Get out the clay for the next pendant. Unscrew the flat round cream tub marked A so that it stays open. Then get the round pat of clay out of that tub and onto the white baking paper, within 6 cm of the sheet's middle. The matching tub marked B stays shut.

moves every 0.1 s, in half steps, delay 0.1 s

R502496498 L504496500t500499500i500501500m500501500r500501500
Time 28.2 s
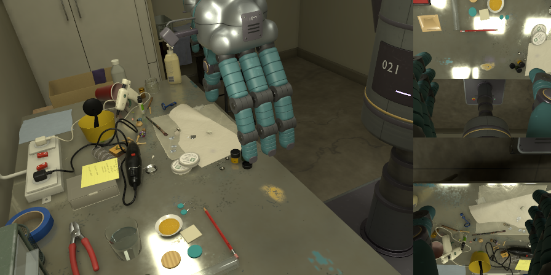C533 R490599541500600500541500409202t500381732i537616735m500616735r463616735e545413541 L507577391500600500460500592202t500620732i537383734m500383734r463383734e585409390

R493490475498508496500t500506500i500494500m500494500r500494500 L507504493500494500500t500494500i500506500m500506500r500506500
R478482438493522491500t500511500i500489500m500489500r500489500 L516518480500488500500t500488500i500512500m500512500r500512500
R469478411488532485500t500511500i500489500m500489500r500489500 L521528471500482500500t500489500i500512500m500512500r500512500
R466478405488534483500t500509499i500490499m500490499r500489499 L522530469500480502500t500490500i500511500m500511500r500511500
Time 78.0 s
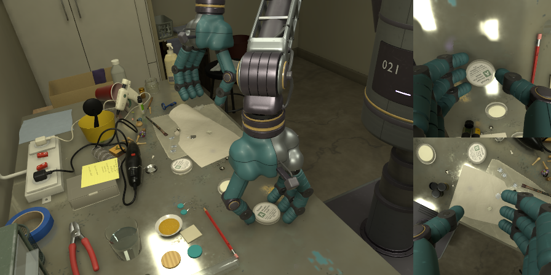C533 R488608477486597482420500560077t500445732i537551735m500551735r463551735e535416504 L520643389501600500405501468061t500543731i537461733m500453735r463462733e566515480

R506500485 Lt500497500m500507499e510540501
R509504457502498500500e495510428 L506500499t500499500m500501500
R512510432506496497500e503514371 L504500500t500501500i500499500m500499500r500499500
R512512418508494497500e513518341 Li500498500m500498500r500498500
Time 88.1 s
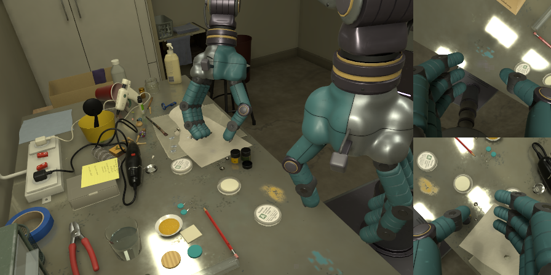C533 R493621446483588456406499535051t500459732i537538735m500538734r463538735e528434473 L549605353500600500414500552076t500554732i537450735m500449735r463450734e557513463

R487492578475526511500
R485494578475524513500
R485498576475524513500e457558582
R485500574476526515500e459568581
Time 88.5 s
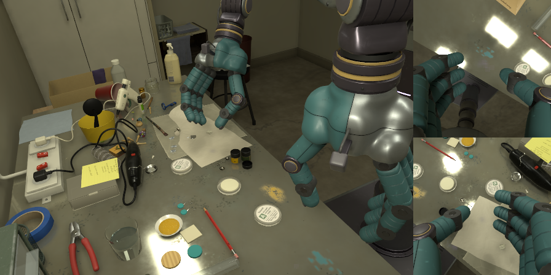C533 R489619464465576445415499553051t500459732i537538735m500538734r463538735e519443493 L549605353500600500414500552076t500554732i537450735m500449735r463450734e557513463

R485500574476526517500e462574583
R487502574476526517500e466582587
R485502572476524519500e470588586
R486506568478524521500e474594584
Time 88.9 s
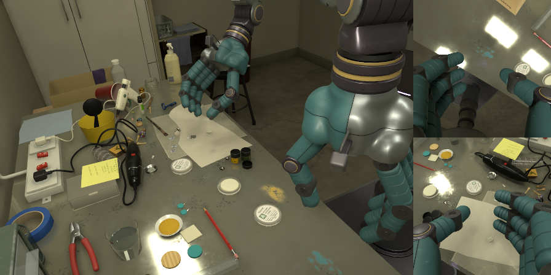C533 R484619480446561442427500568051t500459732i537538735m500538734r463538735e512457510 L549605353500600500414500552076t500554732i537450735m500449735r463450734e557513463

R486506564478524521500e480598581
R487510560478526521500
R487512556481526522500
R486512550483526524500
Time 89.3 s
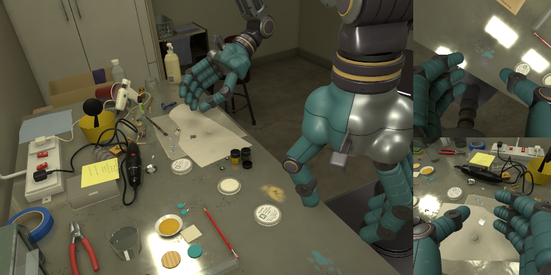C533 R480620492431547445438500579051t500459732i537538735m500538734r463538735e509471522 L549605353500600500414500552076t500554732i537450735m500449735r463450734e557513463

R490508535486520520500
R498502516
hold
hold
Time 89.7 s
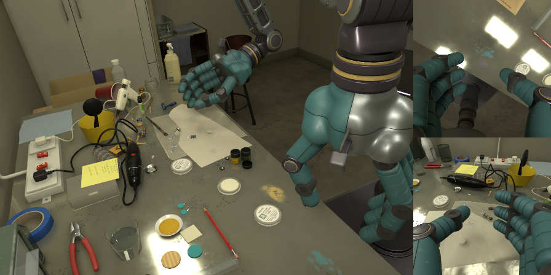C533 R477622498420535451447500585051t500459732i537538735m500538734r463538735e509486533 L549605353500600500414500552076t500554732i537450735m500449735r463450734e557513463

hold
hold
hold
R503496496
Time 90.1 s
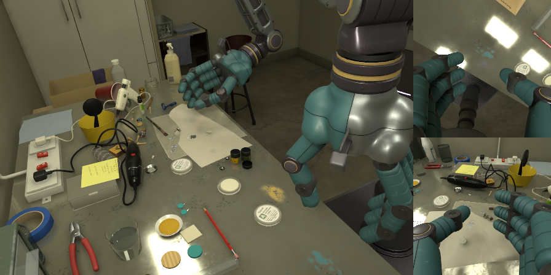C533 R478622498420535451447500585051t500459732i537538735m500538734r463538735e509486533 L549605353500600500414500552076t500554732i537450735m500449735r463450734e557513463

hold
hold
hold
R511490475505490493500t500497500i500503500m500503500r500503500e494466466
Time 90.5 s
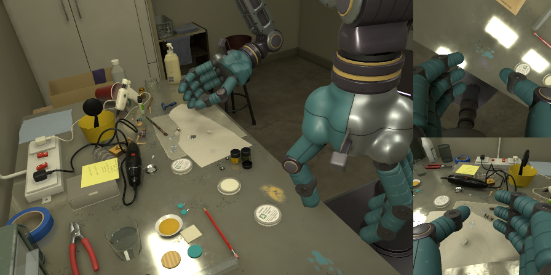C533 R478622498420535451447500585051t500459732i537538735m500538734r463538735e509486533 L549605353500600500414500552076t500554732i537450735m500449735r463450734e557513463

R520486449512480484500t500492500i500509500m500508500r500508500e495432440
R522482431515476478500t500489500i500511500m500511500r500511500e499406424
R524484431517476478500e505404423
R522484433520474480500e511406420
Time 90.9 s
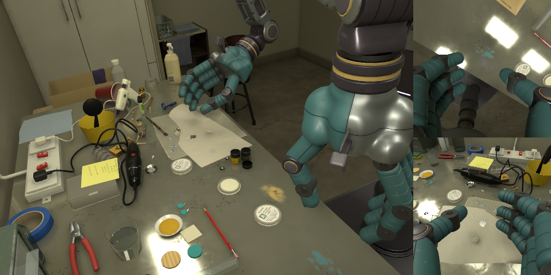C533 R482620486434549443435500576070t500450732i537548735m500548735r463548735e509471520 L549605352500600500414500552076t500554732i537450735m500449735r463450734e557513463

R522488431520474480500e516410417
R520490429520474480500e522414415
R521492425522474479500e527418410
R519492427524476483500e530424412
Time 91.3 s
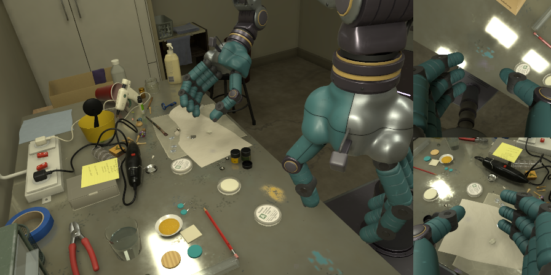C533 R487620471453565441422500563073t500448732i537549735m500550735r463550735e513454503 L549605353500600499414500552076t500554732i537450735m500449735r463450734e557513463

R519492425524476485500e534430413
R519496425524476485500e536440415
R517498425524474485500e537448421
R517500425524474485500e537456423
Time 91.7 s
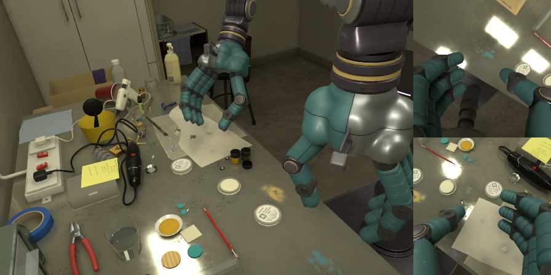C533 R491620456470579446412500548073t500448732i537549735m500550735r463550735e520441487 L549605352500600499414500552076t500554732i537450735m500449735r463450734e557513463

R515500428527476487500e537462425
R516502430527476491500e534470431
R516502430525476493500e529478442
R516506434525476493500e526488445
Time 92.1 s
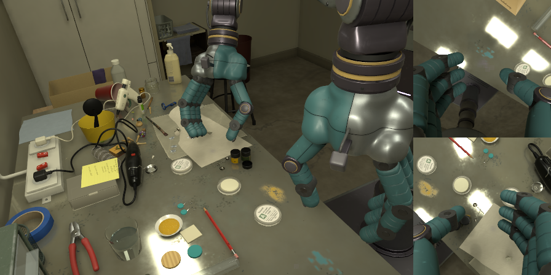C533 R495622442486589457405500532073t500448732i537550735m500550735r463550735e527434474 L549605352500600499414500552076t500554732i537450735m500449735r463450734e557513463

R516508436527476493500e523496443
R513510438528476495500e530506418
R511512440526476497500e544518384
R513516444526476499500e563532351
